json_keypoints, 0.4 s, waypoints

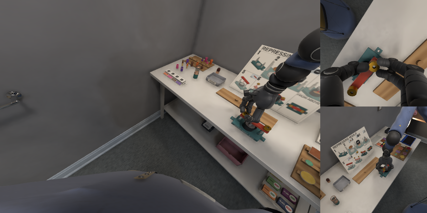R 564 -331 75, 0 -1 -100, 100 -4 0, 16, tips 0 -22 158, 15 17 160, -15 17 160. Base. Camera 128 14 544, 61 17 -77, 27 -96 -1
{"arm": {"points": [563.3, -330.5, 195.1, 545.6, -330.5, 75.0, 581.5, -331.9, 75.1], "thumb": [0.0, -21.8, 158.2], "index": [15.2, 16.7, 160.1], "middle": [-15.2, 16.6, 160.1]}, "base": [0.0, 0.0, 0.000]}

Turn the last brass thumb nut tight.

{"arm": {"points": [563.3, -331.1, 195.6, 543.8, -332.0, 75.6, 583.1, -331.3, 75.7], "thumb": [0.0, -24.6, 158.3], "index": [15.2, 19.1, 160.3], "middle": [-15.2, 18.8, 160.2]}}
